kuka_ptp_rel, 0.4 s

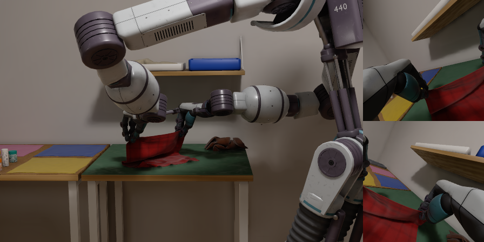R joints 38 33 -60 113 -27 -73 83, 664 -71 866, 52 0 -85, 84 -19 51, 0, tips 20 48 154, 31 61 154, 6 62 155. L joints 80 52 -108 110 -22 -51 115, 697 153 872, 49 -17 -85, -86 9 -51, 0, tips 22 -48 154, 30 -66 156, 6 -60 154. Torso joints 541. Base. Camera -784 1398 1202, 69 -71 -14, -72 -70 -1

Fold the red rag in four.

R: PTP_REL {A1 -3.32, A2 0.18, A3 -2.49, A4 -1.96, A5 -11.27, A6 1.70, A7 6.67}
L: PTP_REL {A1 -5.80, A2 -0.84, A3 0.10, A4 -1.34, A5 -12.37, A6 -4.82, A7 6.62}
